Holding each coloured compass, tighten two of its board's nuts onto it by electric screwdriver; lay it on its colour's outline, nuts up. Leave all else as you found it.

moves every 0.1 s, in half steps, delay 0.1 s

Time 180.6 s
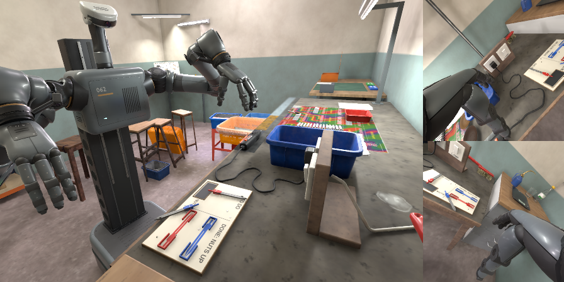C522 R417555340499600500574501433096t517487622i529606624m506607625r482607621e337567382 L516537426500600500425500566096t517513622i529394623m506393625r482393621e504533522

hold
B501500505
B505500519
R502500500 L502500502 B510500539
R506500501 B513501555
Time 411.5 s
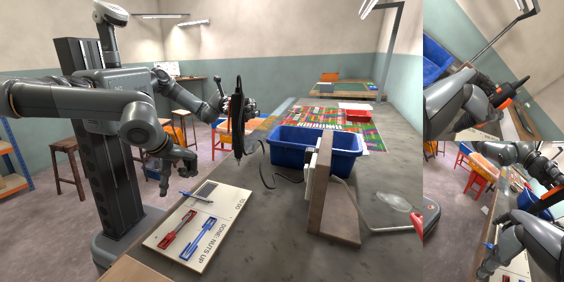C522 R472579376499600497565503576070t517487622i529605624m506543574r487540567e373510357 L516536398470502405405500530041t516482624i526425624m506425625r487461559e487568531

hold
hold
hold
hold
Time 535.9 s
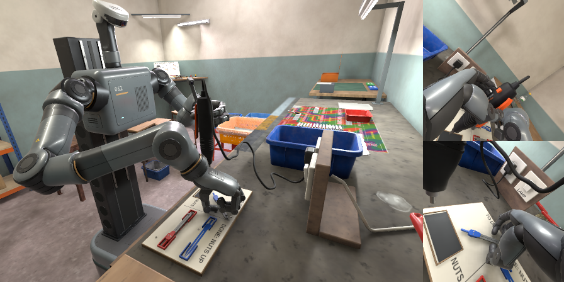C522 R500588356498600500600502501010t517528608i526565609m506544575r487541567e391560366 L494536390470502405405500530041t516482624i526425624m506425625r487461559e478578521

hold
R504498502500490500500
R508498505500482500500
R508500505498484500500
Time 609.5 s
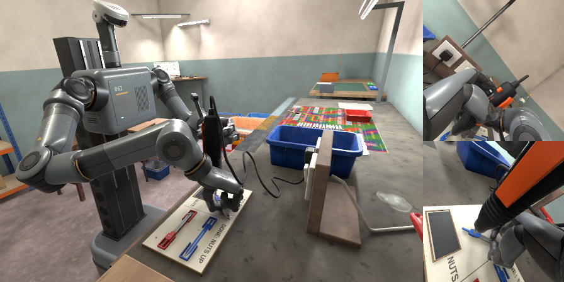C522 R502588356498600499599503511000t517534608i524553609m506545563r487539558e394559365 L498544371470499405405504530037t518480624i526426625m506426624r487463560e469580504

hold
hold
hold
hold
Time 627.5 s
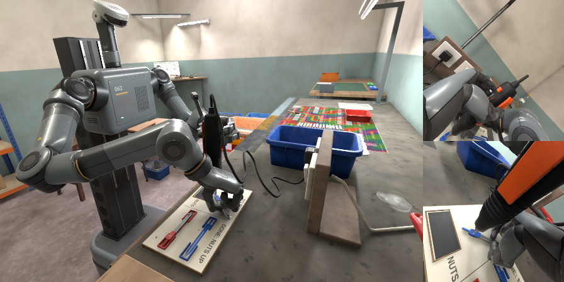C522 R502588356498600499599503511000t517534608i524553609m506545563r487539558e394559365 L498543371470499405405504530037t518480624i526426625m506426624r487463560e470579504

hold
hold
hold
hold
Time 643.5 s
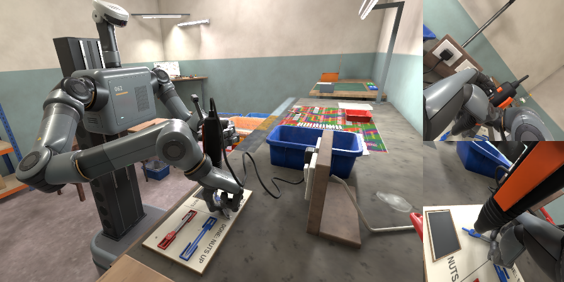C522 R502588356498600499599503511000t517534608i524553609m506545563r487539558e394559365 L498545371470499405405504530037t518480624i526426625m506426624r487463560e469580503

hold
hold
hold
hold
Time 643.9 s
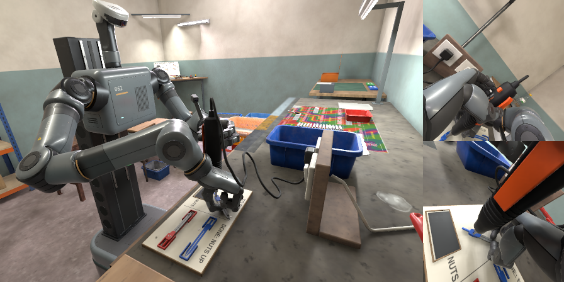C522 R502588356498600499599503511000t517534608i524553609m506545563r487539558e394559365 L498545371470499405405504530037t518480624i526426625m506426624r487463560e469580503

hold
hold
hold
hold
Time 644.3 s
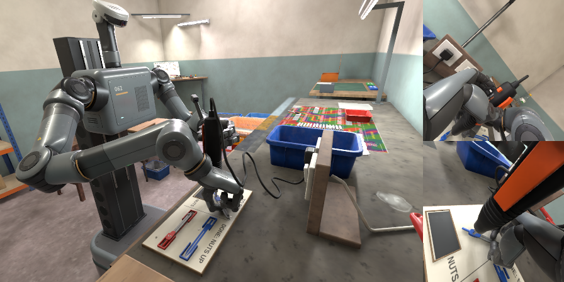C522 R502588356498600499599503511000t517534608i524553609m506545563r487539558e394559365 L498545371470499405405504530037t518480624i526426625m506426624r487463560e469580503

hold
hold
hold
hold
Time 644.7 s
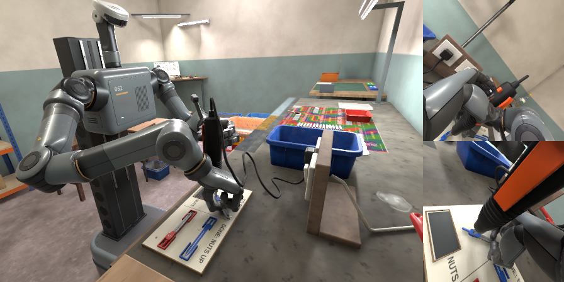C522 R502588356498600499599503511000t517534608i524553609m506545563r487539558e394559365 L498545371470499405405504530037t518480624i526426625m506426624r487463560e469580503

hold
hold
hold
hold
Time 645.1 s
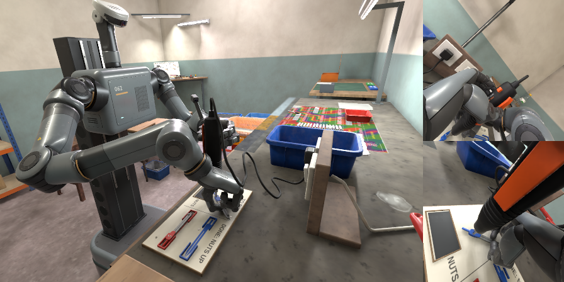C522 R502588356498600499599503511000t517534608i524553609m506545563r487539558e394559365 L498545371470499405405504530037t518480624i526426625m506426624r487463560e469580503

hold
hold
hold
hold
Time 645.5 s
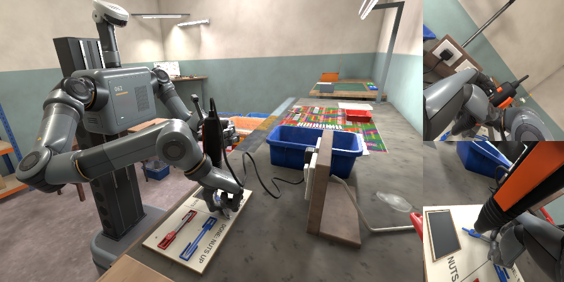C522 R502588356498600499599503511000t517534608i524553609m506545563r487539558e394559365 L498545371470499405405504530037t518480624i526426625m506426624r487463560e469580503

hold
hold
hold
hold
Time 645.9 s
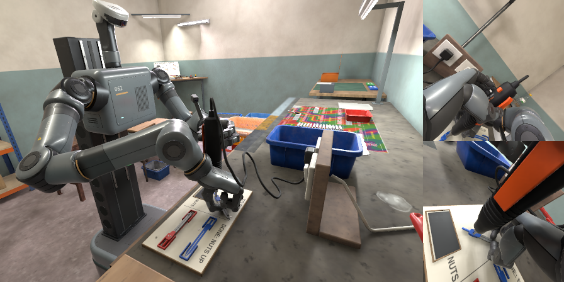C522 R502588356498600499599503511000t517534608i524553609m506545563r487539558e394559365 L498545371470499405405504530037t518480624i526426625m506426624r487463560e469580503

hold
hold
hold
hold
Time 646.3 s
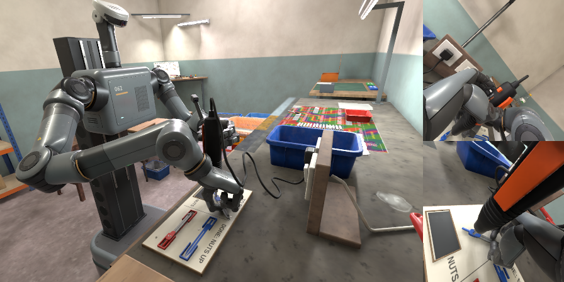C522 R502588356498600499599503511000t517534608i524553609m506545563r487539558e394559365 L498545371470499405405504530037t518480624i526426625m506426624r487463560e469580503

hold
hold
L500500500
hold
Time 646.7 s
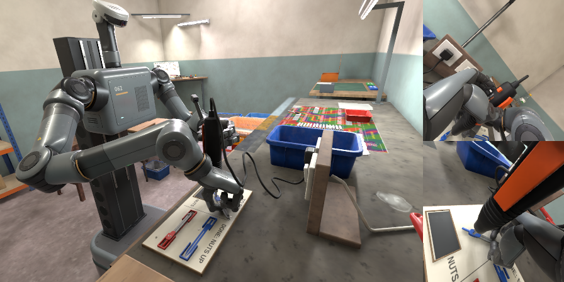C522 R502588356498600499599503511000t517534608i524553609m506545563r487539558e394559365 L498545371470499405405504530037t518480624i526426625m506426624r487463560e469580503

hold
hold
hold
hold
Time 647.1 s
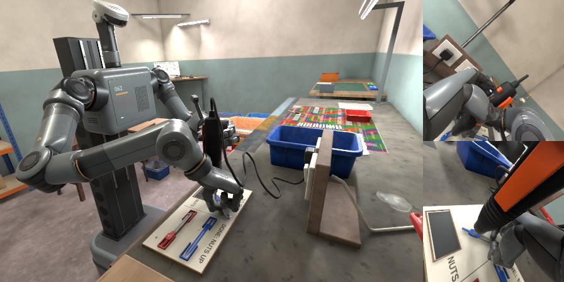C522 R502588356498600499599503511000t517534608i524553609m506545563r487539558e394559366 L498545371470499405405504530037t518480624i526426625m506426624r487463560e468580503

hold
hold
hold
hold
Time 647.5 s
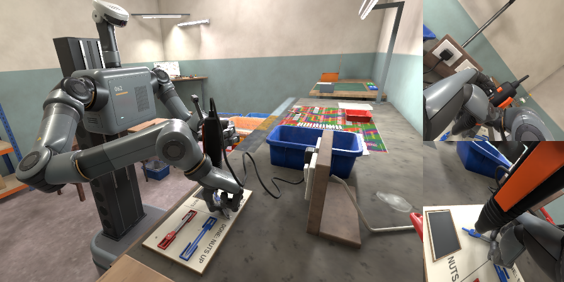C522 R502588356498600499599503511000t517534608i524553609m506545563r487539558e394559365 L498545371470499405405504530037t518480624i526426625m506426624r487463560e468580503

hold
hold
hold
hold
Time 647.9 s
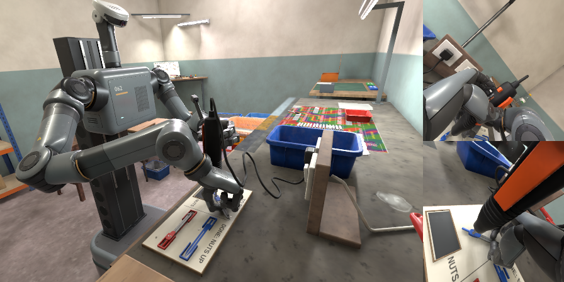C522 R502588356498600499599502511000t516534608i524553609m506545563r487539558e394559365 L498545371470499405405504530037t518480624i526425625m506426624r487463560e468580503

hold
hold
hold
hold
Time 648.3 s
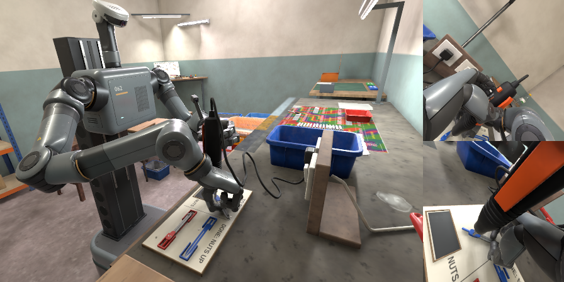C522 R502588356498600499599502511000t517534608i524553609m506545563r487539558e394559366 L498545371470499405405504530037t518480624i526426625m506426624r487463560e468580503

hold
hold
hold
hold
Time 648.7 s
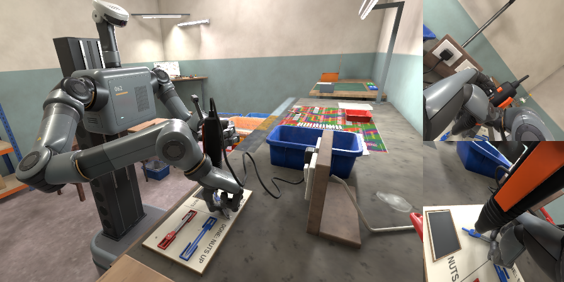C522 R502588356498600499599502511000t517534608i524553609m506545563r487539558e394559366 L498545371470499405405504530037t519480624i526426625m506427624r487463560e468580503

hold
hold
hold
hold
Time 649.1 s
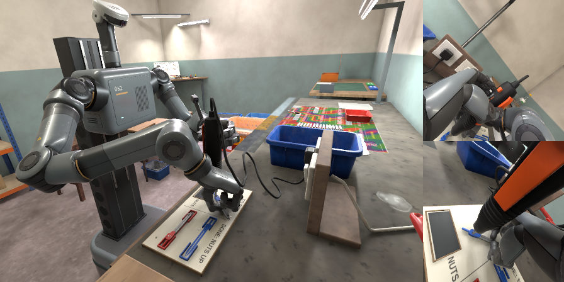C522 R502588356498600499599502511000t516534608i524553609m506545563r487539558e394559365 L498545371470499405405504530037t518480624i526425625m506426624r487463560e468580503

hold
L500498502
hold
L498498500
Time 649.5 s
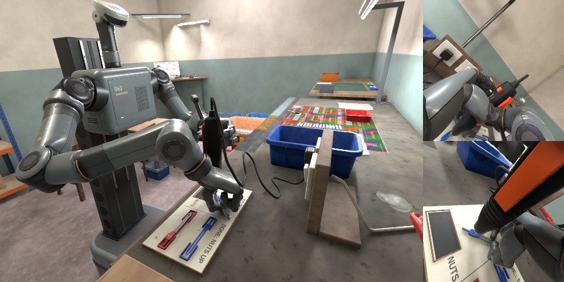C522 R502588356498600499599502511000t517534608i524553609m506545563r487539558e394559365 L498545371470499405405504530037t518480624i526426625m506426624r487463560e469580503

hold
hold
hold
hold
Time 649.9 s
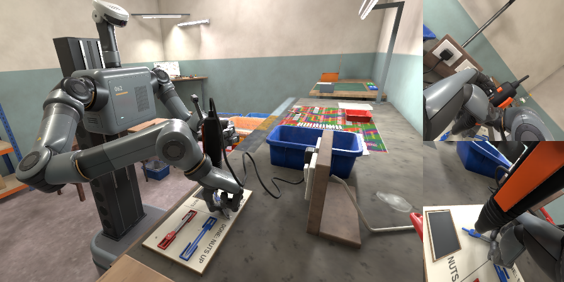C522 R502588356498600499599502511000t517534608i524553609m506545563r487539558e394559365 L498545371470499405405504530037t518480624i526426625m506426624r487463560e468580503

hold
hold
hold
hold
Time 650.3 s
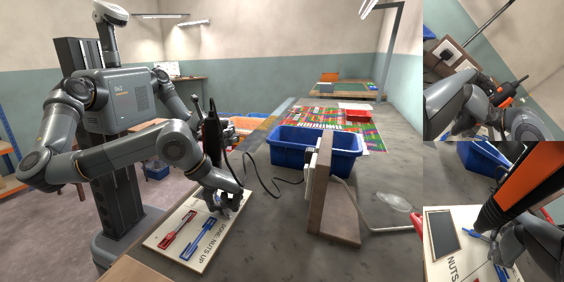C522 R502588356498600499599502511000t517534608i524553609m506545563r487539558e394559365 L498545371470499405405504530037t518480624i526426625m506426624r487463560e468580503

hold
hold
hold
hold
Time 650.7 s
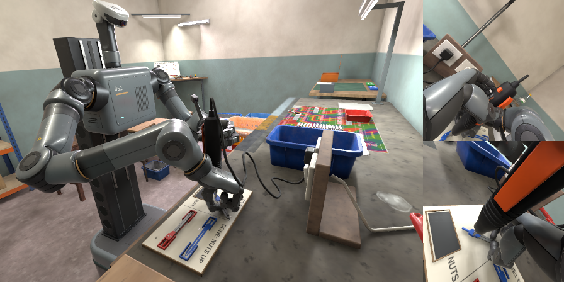C522 R502588356498600499599502511000t517534608i524553609m506545563r487539558e394559365 L498545371470499405405504530037t518480624i526426625m506426624r487463560e468580503

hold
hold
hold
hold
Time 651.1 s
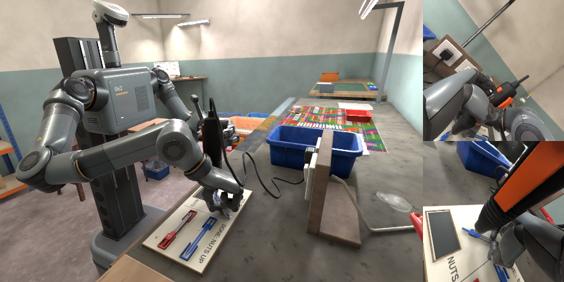C522 R502588356498600499599502511000t517534608i524553609m506545563r487539558e394559365 L498545371470499405405504530037t518480624i526426625m506426624r487463560e468580503

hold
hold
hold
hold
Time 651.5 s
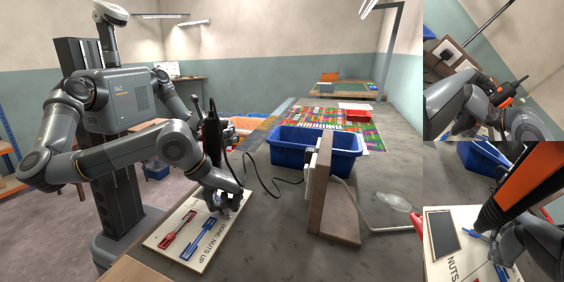C522 R502588356498600499599502511000t517534608i524553609m506545563r487539558e394559365 L498545371470499405405504530037t518480624i526426625m506426624r487463560e468580503

L500498500
hold
hold
hold
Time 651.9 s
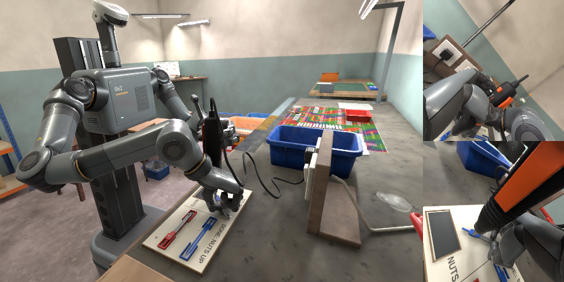C522 R502588356498600499599502511000t517534608i524553609m506545563r487539558e394559365 L498545371470499405405504530037t518480624i526426625m506426624r487463560e468580503

hold
hold
hold
hold
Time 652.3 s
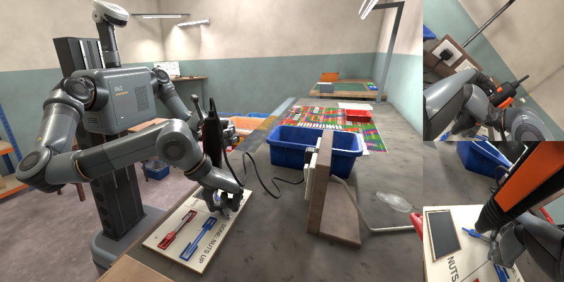C522 R502588356498600499599503511000t517534608i524553609m506545563r487539558e394559365 L498545371470499405405504530037t518480624i526426625m506426624r487463560e468580503

hold
hold
hold
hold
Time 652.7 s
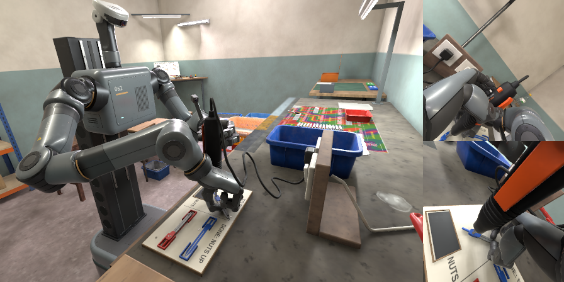C522 R502588356498600499599503511000t517534608i524553609m506545563r487539558e394559365 L498545371470499405405504530037t518480624i526426625m506426624r487463560e468580503

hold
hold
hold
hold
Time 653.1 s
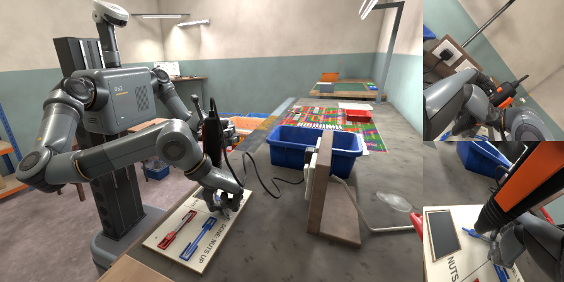C522 R502588356498600499599503511000t517534608i524553609m506545563r487539558e394559365 L498545371470499405405504530037t518480624i526426625m506426624r487463560e468580503

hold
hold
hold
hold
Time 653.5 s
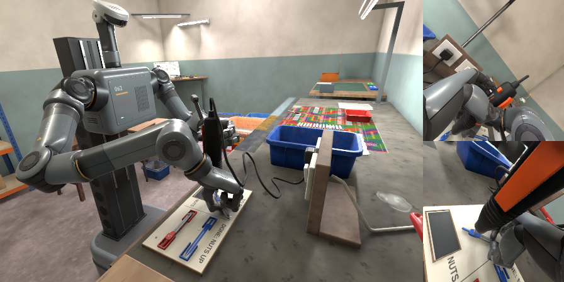C522 R502588356498600499599503511000t517534608i524553609m506545563r487539558e394559365 L498545371470499405405504530037t518480624i526426625m506426624r487463560e468580503

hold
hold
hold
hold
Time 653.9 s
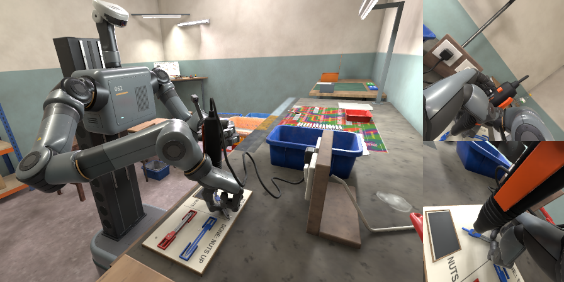C522 R502588356498600499599503511000t517534608i524553609m506545563r487539558e394559365 L498545371470499405405504530037t518480624i526426625m506426624r487463560e468580503

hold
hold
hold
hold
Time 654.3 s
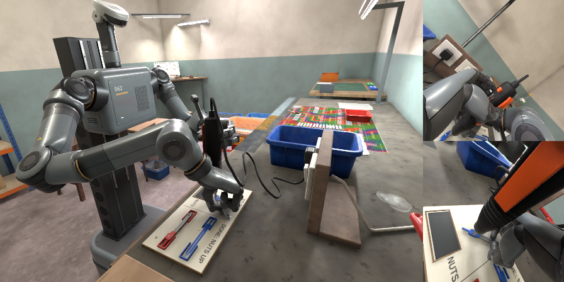C522 R502588356498600499599503511000t517534608i524553609m506545563r487539558e394559365 L498545371470499405405504530037t518480624i526426625m506426624r487463560e468580503

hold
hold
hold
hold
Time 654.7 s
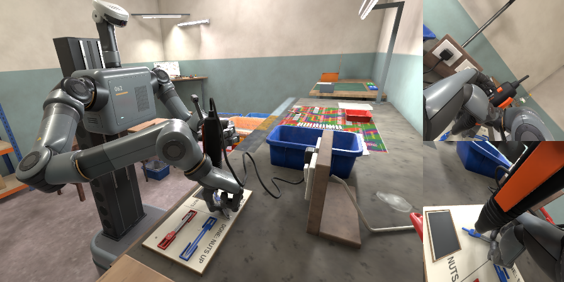C522 R502588356498600499599503511000t517534608i524553609m506545563r487539558e394559365 L498545371470499405405504530037t518480624i526426625m506426624r487463560e468580503

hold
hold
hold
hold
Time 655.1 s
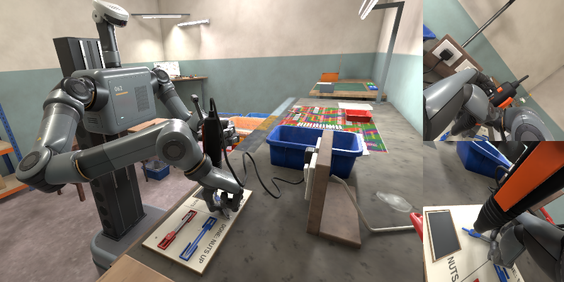C522 R502588356498600499599503511000t517534608i524553609m506545563r487539558e394559365 L498545371470499405405504530037t518480624i526426625m506426624r487463560e468580503

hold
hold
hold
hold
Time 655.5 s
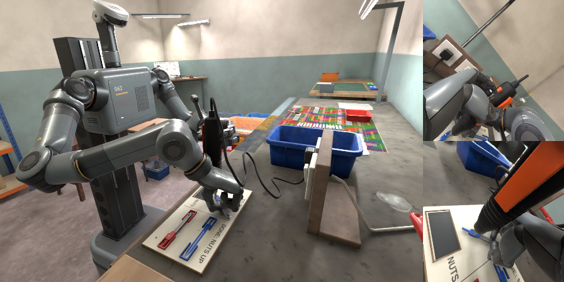C522 R502588356498600499599503511000t517534608i524553609m506545563r487539558e394559365 L498545371470499405405504530037t518480624i526426625m506426624r487463560e468580503

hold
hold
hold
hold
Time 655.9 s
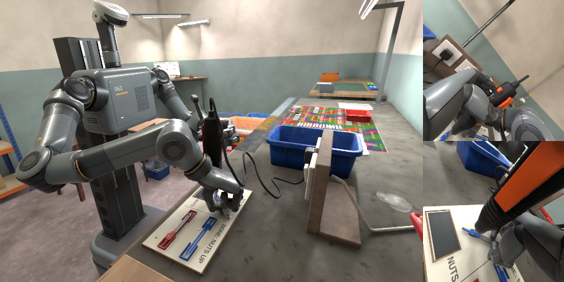C522 R502588356498600499599503511000t517534608i524553609m506545563r487539558e394559365 L498545371470499405405504530037t518480624i526426625m506426624r487463560e468580503

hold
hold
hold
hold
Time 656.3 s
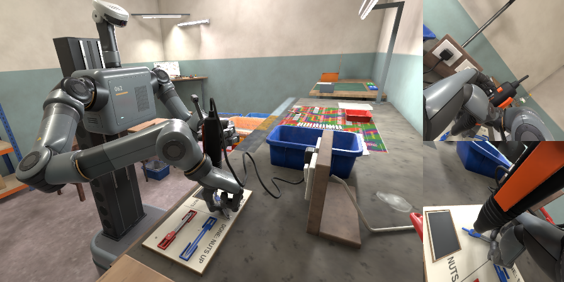C522 R502588356498600499599503511000t517534608i524553609m506545563r487539558e394559365 L498545371470499405405504530037t518480624i526426625m506426624r487463560e468580503

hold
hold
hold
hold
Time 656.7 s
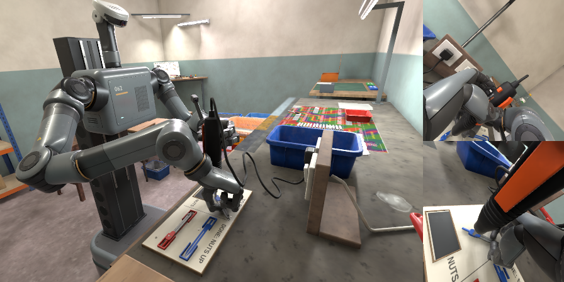C522 R502588356498600499599503511000t517534608i524553609m506545563r487539558e394559365 L498545371470499405405504530037t518480624i526426625m506426624r487463560e468580503

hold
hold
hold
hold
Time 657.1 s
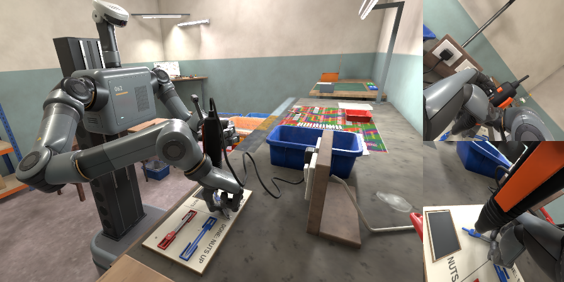C522 R502588356498600499599503511000t517534608i524553609m506545563r487539558e394559365 L498545371470499405405504530037t518480624i526426625m506426624r487463560e468580503

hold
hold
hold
L500500502
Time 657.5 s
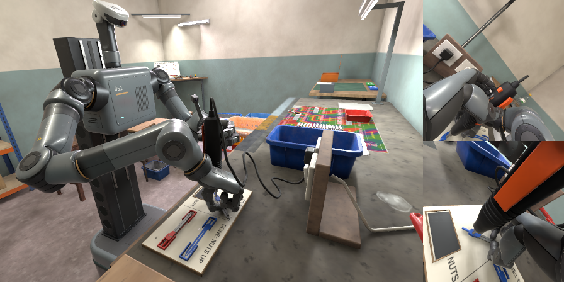C522 R502588356498600499599503511000t517534608i524553609m506545563r487539558e394559365 L498545371470499405405504530037t518480624i526426625m506426624r487463560e468580503

hold
L500500500
hold
hold
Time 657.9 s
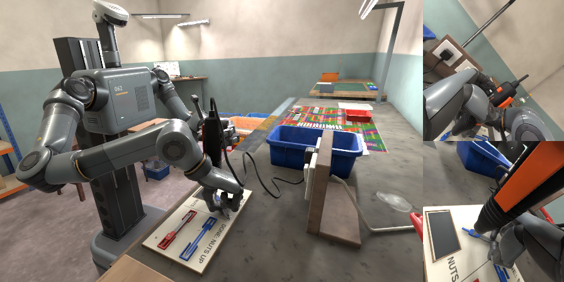C522 R502588356498600499599503511000t517534608i524553609m506545563r487539558e394559365 L498545371470499405405504530037t518480624i526426625m506426624r487463560e468580503

hold
hold
hold
hold
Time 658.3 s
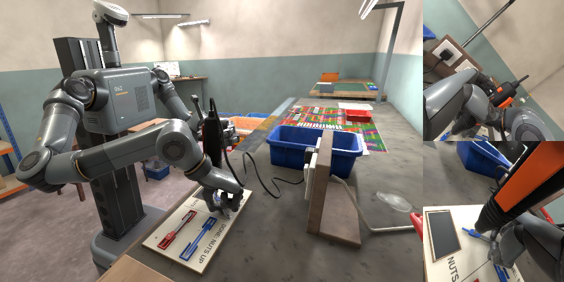C522 R502588356498600499599503511000t517534608i524553609m506545563r487539558e394559366 L498545371470499405405504530037t519480624i526426625m506426624r487463560e468580503

hold
hold
hold
hold
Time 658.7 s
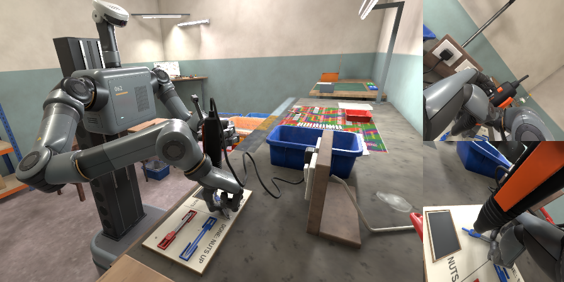C522 R502588356498600499599502511000t517534608i524553609m506545563r487539558e394559365 L498545371470499405405504530037t519480624i526425625m506426624r487463560e468580503

hold
hold
hold
hold
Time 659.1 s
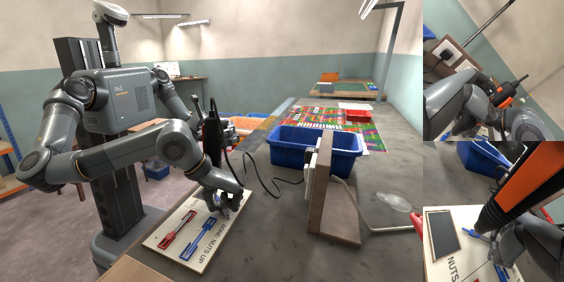C522 R502588356498600499599502511000t517534608i524553609m506545563r487539558e394559366 L498545371470499405405504530037t518480624i526425625m506426624r487463560e468580503

hold
hold
hold
hold
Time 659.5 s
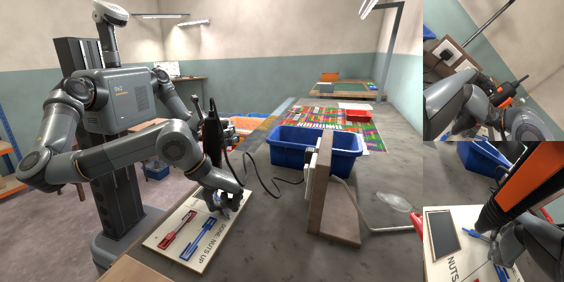C522 R502588356498600499599502511000t517534608i524553609m506545563r487539558e394559366 L498545371470499405405504530037t519480624i526426625m506427624r487463560e468580503

hold
L500498500
hold
hold
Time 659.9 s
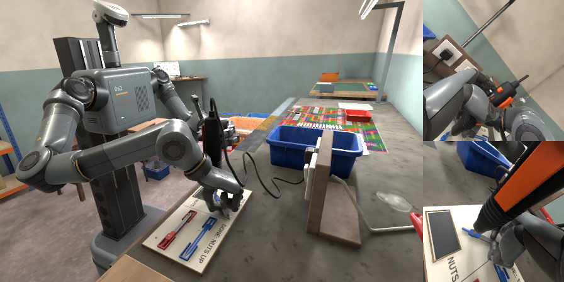C522 R502588356498600499599502511000t517534608i524553609m506545563r487539558e394559366 L498545371470499405405504530037t519480624i526425625m506426624r487463560e468580503

hold
hold
hold
hold
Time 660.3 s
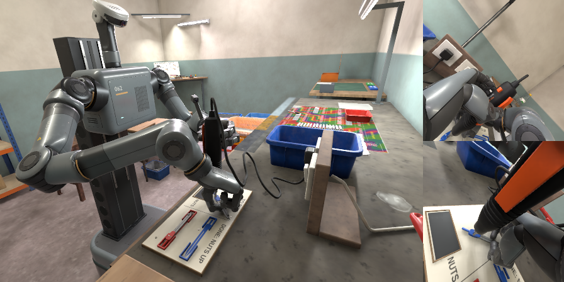C522 R502588356498600499599502511000t517534608i524553609m506545563r487539558e394559365 L498545371470499405405504530037t518480624i526425625m506426624r487463560e468580503

hold
hold
hold
hold
